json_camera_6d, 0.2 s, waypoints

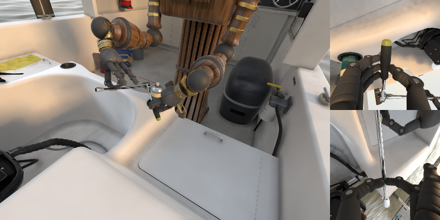R -176 -74 562, 24 97 -1, 70 -18 -69, 0, tips 0 -10 128, 23 90 139, 0 7 130, -23 89 140. L -44 -16 658, -66 34 67, -67 14 -73, 13, tips 0 16 144, 23 -17 146, 0 -15 146, -23 -15 145. Camera 1041, 7 -77 -64
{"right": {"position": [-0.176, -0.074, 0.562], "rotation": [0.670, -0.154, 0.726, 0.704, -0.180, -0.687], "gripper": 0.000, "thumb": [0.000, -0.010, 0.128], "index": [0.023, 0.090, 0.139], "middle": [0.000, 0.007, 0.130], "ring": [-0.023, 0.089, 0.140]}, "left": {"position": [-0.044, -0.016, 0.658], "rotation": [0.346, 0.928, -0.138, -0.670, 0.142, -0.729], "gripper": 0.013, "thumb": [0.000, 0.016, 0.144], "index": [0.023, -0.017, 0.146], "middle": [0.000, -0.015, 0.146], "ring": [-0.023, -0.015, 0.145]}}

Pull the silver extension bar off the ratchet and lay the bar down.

{"right": {"position": [-0.178, -0.074, 0.560], "rotation": [0.670, -0.154, 0.726, 0.704, -0.180, -0.688], "gripper": 0.000, "thumb": [0.000, 0.007, 0.115], "index": [0.023, 0.086, 0.141], "middle": [0.000, -0.021, 0.107], "ring": [-0.023, 0.089, 0.140]}, "left": {"position": [-0.044, -0.016, 0.657], "rotation": [0.344, 0.929, -0.138, -0.669, 0.140, -0.730], "gripper": 0.000, "thumb": [0.000, -0.016, 0.126], "index": [0.023, 0.001, 0.139], "middle": [0.000, 0.006, 0.137], "ring": [-0.023, 0.004, 0.137]}}
